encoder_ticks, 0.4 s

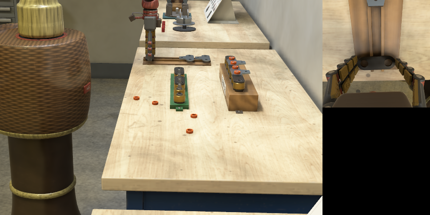R joints -63 32 34 85 0 30 49, 300 522 28, 0 0 -100, 23 -97 0, 100. Torso joints 328. Base. Camera 891 -1743 623, -22 92 -34, 97 23 1
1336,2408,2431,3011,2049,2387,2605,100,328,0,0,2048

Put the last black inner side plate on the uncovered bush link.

1362,2330,2426,3066,2051,2413,2577,91,328,0,0,2048
